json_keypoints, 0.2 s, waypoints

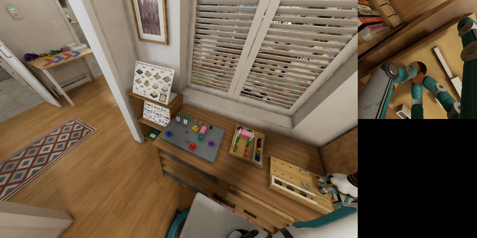R 559 -419 59, 0 0 -100, -8 100 0, 14, tips 0 -15 146, 89 -29 145, 9 13 146, -9 12 146, -100 -32 140. Base. Head 29 46. Camera 13 223 817, 60 33 -72, 48 -88 0
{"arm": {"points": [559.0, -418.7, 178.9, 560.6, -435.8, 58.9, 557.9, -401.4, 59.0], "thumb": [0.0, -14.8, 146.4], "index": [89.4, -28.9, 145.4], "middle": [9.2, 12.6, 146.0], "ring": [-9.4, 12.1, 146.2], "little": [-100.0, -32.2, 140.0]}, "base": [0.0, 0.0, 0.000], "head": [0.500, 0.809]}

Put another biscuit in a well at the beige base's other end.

{"arm": {"points": [560.5, -417.8, 163.6, 561.6, -428.0, 43.6, 560.0, -407.7, 43.6], "thumb": [0.0, -10.6, 144.1], "index": [90.0, -29.2, 144.9], "middle": [7.6, 9.6, 144.5], "ring": [-6.5, 8.2, 143.8], "little": [-100.5, -32.4, 140.0]}, "base": [0.0, -0.1, 0.000]}
